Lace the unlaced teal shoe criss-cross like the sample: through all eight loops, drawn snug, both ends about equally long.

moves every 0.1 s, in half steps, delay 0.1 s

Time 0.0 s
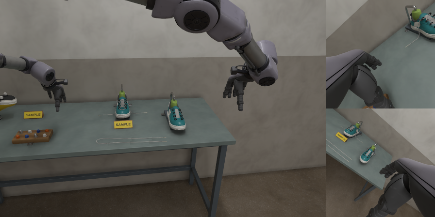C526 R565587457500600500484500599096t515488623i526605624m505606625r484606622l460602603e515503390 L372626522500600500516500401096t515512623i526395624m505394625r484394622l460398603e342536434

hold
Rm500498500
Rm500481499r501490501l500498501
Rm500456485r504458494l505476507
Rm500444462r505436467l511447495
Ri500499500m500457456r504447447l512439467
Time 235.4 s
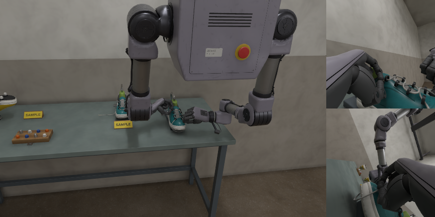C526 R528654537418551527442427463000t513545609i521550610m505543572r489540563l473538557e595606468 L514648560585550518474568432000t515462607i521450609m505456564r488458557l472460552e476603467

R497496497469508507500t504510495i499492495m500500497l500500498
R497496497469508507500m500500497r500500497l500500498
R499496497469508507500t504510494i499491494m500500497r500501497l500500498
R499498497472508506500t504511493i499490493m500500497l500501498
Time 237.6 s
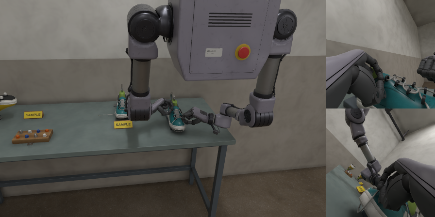C526 R526653536416551518447415497000t512546608i521549609m505545562r488543556l472541551e595606465 L514648560585550518474568432000t515462607i521450609m505456564r488458557l472460552e476603467

R499496491483526504500
R498496493485526505500
R498496493484526507500
R498496493484526507500
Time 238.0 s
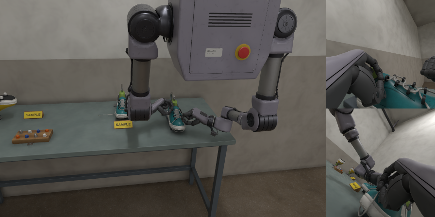C526 R526652535418551527452414517000t512546608i521549609m505545562r488543556l472541551e595605455 L514648560585550518474568432000t515462607i521450609m505456564r488458557l472460552e475603467

R495498496485526505500
R494498500487526506500
R491496501488528508500
R491496501488528508500
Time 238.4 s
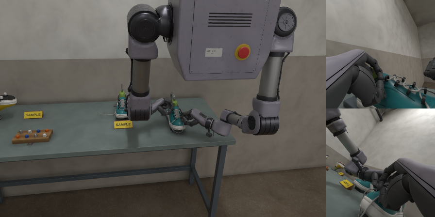C526 R525652535422551538461415535000t512546608i521549609m505545562r488543556l472541551e592604446 L514648560585550518474568432000t515462607i521450609m505456564r488458557l472460552e475603467

R488496502488526508500
R488498502488526508500
R488498502490522509500
R488498502490518509500
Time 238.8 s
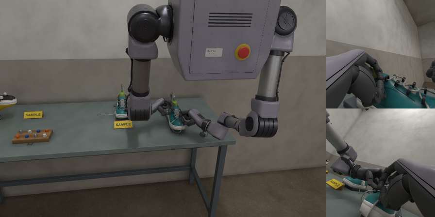C526 R523651535427550547474416548000t512547608i521549609m505545562r488543556l472541551e587602440 L514648560585550518474568432000t515462607i521450609m505456564r488458557l472460552e475603468

R490496505492516510500
R491496505493514508500
R497498503493508506500
hold
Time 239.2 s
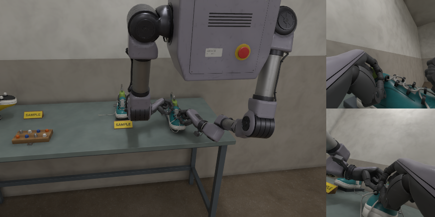C526 R521650536429549551484418555000t512547608i521549609m505545562r488543556l472541551e584601438 L514648560585550518474568432000t515462607i521450609m505456564r488458557l472460552e476603467

hold
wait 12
L501502503
L498502506502500501500
L490496509508492507500
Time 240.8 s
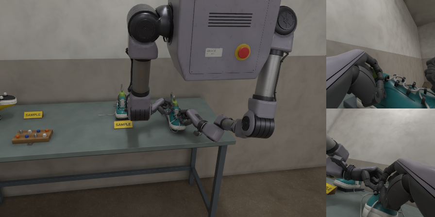C526 R521650536429548551484418555000t512547608i521549609m505545562r488543556l472541551e584601438 L514648560585550518474568432000t515462607i521450609m505456564r488458557l472460552e475603468

L481488510515486517500
L480482503520480521500
L483480500524478522500
L488480497523476524500
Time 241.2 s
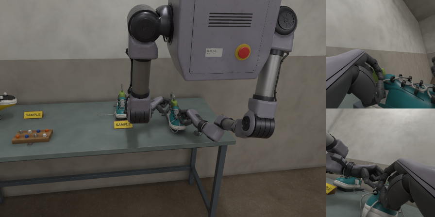C526 R521650536429548551484418555000t512547608i521549609m505545562r488543556l472541551e584601438 L510646562576556533473573437000t515462608i521450609m505456564r488458557l472460552e476605459

L491480496523476524500
L491482494525478525500
L493484495525478525500t503493497m500499499r500499499l500500499
L495484496525476525500
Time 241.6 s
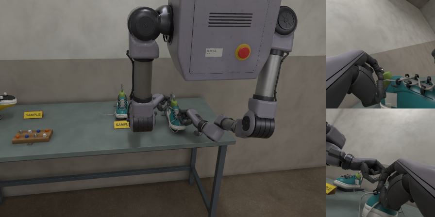C526 R521650536429548551484418555000t512547608i521549609m505545562r488543556l472541551e584601438 L507642562557561554469578445000t515462608i521450609m505456564r488458557l472460552e481606448

L498486495524476522500
L500486496524478522500
L500486496523478524500
L500486496525476525500
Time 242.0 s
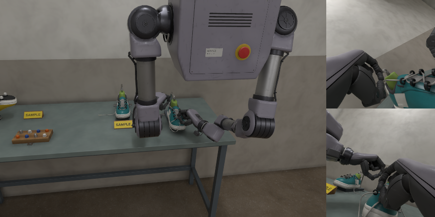C526 R521650536429548551484418555000t512547608i521549609m505545562r488543556l472541551e584601438 L506639562536558573464581454000t516462608i521450609m505455563r488457556l472460551e488606440

L500490496524478522500
L501494498514486514500
hold
hold
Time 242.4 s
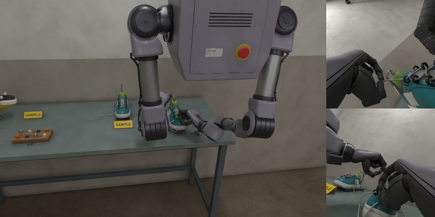C526 R521650536429548551484418555000t512547608i521549609m505545562r488543556l472541551e584601438 L505636561518552584459581459000t516462608i521450609m505455563r488457556l472460551e492605436

hold
hold
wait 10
L498498499
Rt505504496i500496496m500500502r500499502l500499501 L496494500
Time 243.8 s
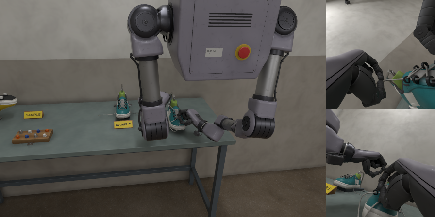C526 R521650536429548551484418555000t512547608i521549609m505545562r488543556l472541551e584601438 L505636562519552584459581459000t516462608i521450609m505455563r488457556l472460551e492605436

Rt504492499i501506499m500498507r500498506l500499504 L490492503
Rt502483500i501514500m500499508r500498506l501497507 L484486507
R501498498t502483501i502514501r500499506l500499506 L474474511
R503496497t501485502m500500506r500499506l500499504 L464464516t503492497i499510493
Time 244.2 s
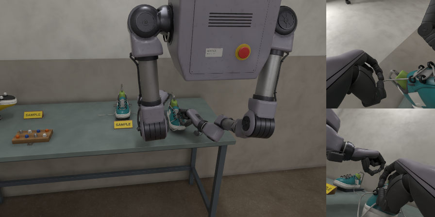C526 R521649536429548551484418555001t516536607i522561609m505543570r489541562l473538557e584601438 L502633563519552584459581459000t516462608i521450609m505455563r488457556l472460551e490605436

R507498494t500487502l500500502 L451454520
R508496497t500496500m500500503 L446450522
R509494495t500501500 L459460518
R510490495501500498500 L479480509
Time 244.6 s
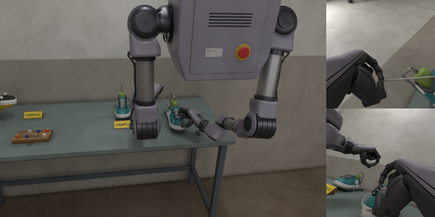C526 R522649535429548551484418555013t515526608i523565610m505543574r489540566l473538559e585601436 L492624567519552583458581459000t516462608i521450609m505455563r488457556l472460551e483606439

R519482507498490493500 L492490503
R523474528494480487500 L492492503
R519476555490474481500 L491490507
R513482570487470478500 L489488506
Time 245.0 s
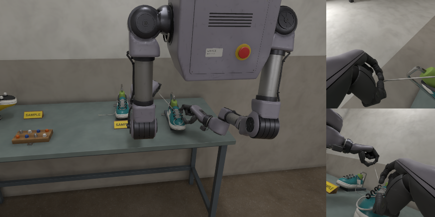C526 R527645540428556540470422555012t516528609i523565610m505543574r489540566l473538559e587602439 L490622568519552583459581459000t516462608i521450609m505455563r488457556l472460551e481606439

R510488573487468478500 L482482508
R508492572488468476500 L476476512
R506492571488468476500 L473474513
R508492574488468476500 L474476511
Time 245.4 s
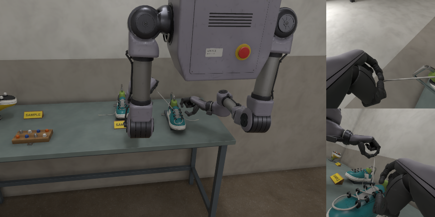C526 R528643555431571517445434551012t516528609i523565610m505543574r489540566l473538559e587606459 L485617570519552583458581459000t516462608i521450609m505455563r488457556l472460551e477606441

R508492574488468476500 L484484507
R508492568487470478500
R505494543492480486500
R502496516
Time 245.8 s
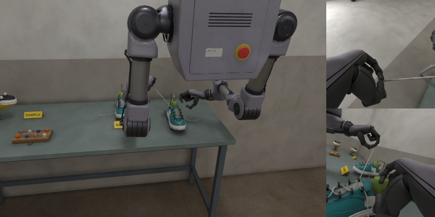C526 R530642568441581498427447543012t515528609i523565610m505543574r489540566l473538559e587604482 L483615571519552584459581459000t516462608i521450609m505455563r488457556l472460551e475606442

L501502496500502500500
L501502498
hold
hold
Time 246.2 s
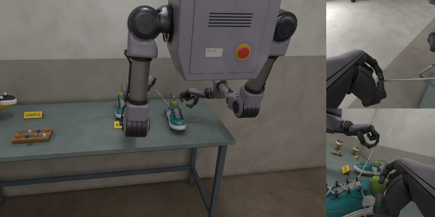C526 R530642568441581498426447543012t515528609i523565610m505543574r489540566l473538559e587604482 L483615571519552583458581459000t516462608i521450609m505455563r488457556l472460551e475606442

hold
R498500499
hold
R498500499
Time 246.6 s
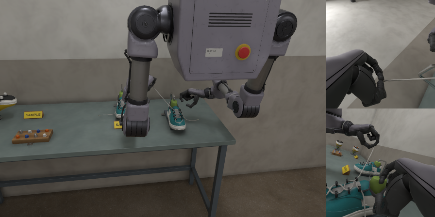C526 R530642567441581498426447543012t515528609i523565610m505543574r489540566l473538559e587604482 L483615571519552583458581459000t516462608i521450609m505455563r488457556l472460551e475606442

hold
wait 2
R498508493488506515500
R498516484477512532500t500503499i500497499m500500499r500500499
R500522478472514538500t500501500i500499500m500500501
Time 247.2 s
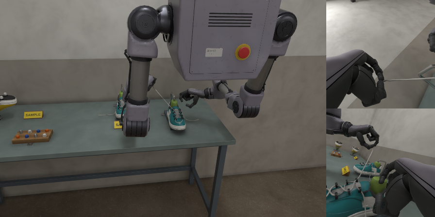C526 R529643566435576495432445548011t515528609i523565610m505543574r489540566l473538559e589605481 L483615571519552583458581459000t516462608i521450609m505455563r488457556l472460551e475606442

R499522480472514538500t500501499i500499499m500500501
R489524483476512534500t501505498i500496498m500500498r500501498l500500499
R481526484481510527500t500499500i500500501m500500499r500500501l500500501
R476520490490506515500t500502500i500497500m500500499r500501500l500499500
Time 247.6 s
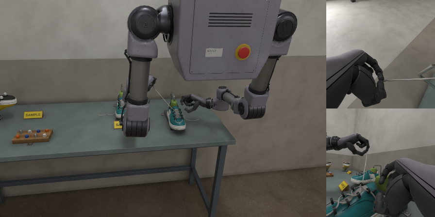C526 R527647562417555489452440564006t516531607i522562608m505543573r489540565l473538559e592605481 L483615571519552583458581459000t516462608i521450609m505455563r488457556l472460551e475606442

R479514494t499499501i500501501m500500501r500500501l500500501
R486508499t500500501
R490508498
R494504500
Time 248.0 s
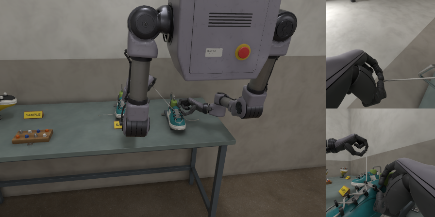C526 R523649561414551489456440567007t515531608i522562609m505543574r489540566l473538560e590604482 L483615571519552583458581459000t516462608i521450609m505455563r488457556l472460551e475606442

Ri500501501
Rt500499500
Ri500501502
hold
Rt500501501i500500502
Rt500505500i500497501
Ri500496501
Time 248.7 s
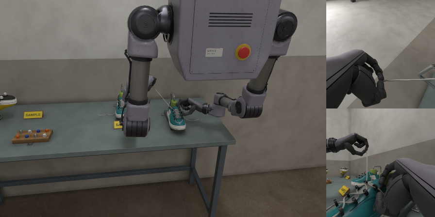C526 R523649561414551489456440567006t516532608i522561609m505543574r489540566l473538560e590604482 L484615571519552583458581459000t516462608i521450609m505455563r488457556l472460551e475606442

Rt500504500
Rt500503500i500496501
Ri500496501
Rt500502500
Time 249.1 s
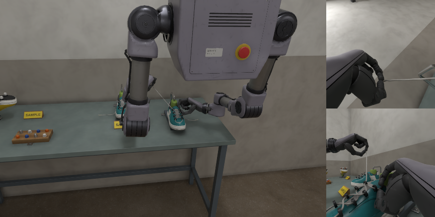C526 R523649561414551490456440567000t516536608i522558609m505543574r489540566l473538560e590604482 L484615571519552583458581459000t516462608i521450609m505455563r488457556l472460551e475606442

Rt500503500i500496501
Rt500503500i500496501
Rt500503500
Rt500503500i500496501
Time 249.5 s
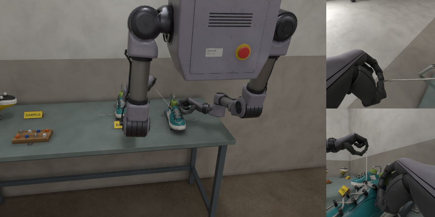C526 R523649561415551489456440567000t516539608i521553609m505543574r489540566l473538560e590604482 L484615571519552583458581459000t516462608i521450609m505455563r488457556l472460551e475606442

R495504496t500504500i500496501
Rt500504500
Rt500500499i500500501
Rt500503498i500497499l500500499
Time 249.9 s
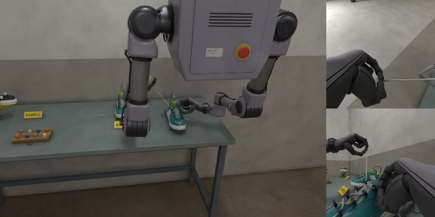C526 R523649561415551489456440567000t516539609i521552610m505543574r489540566l473538560e590604482 L484615571519552583458581459000t516462608i521450609m505455563r488457556l472460551e475606442

Rt501506496i500495497m500500497r500500497l500500497
hold
Rm500500497r500500497
Rm500500497r500500497l500500498
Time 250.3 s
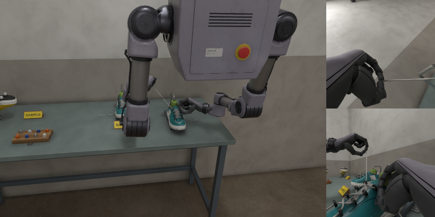C526 R523649561415551489456440567000t516540608i521551608m505544571r489540563l473538557e590604482 L484615571519552583458581459000t516462608i521450609m505455563r488457556l472460551e475606442

Rt500506498m500500497l500500498
Rm500500497r500500497l500500498
R497504497500502500500t500507497i499494498m500500497r500501497l500500498 L496500499
R500500500510510497500t501510495i499491495m500500497l500501498 L493494502
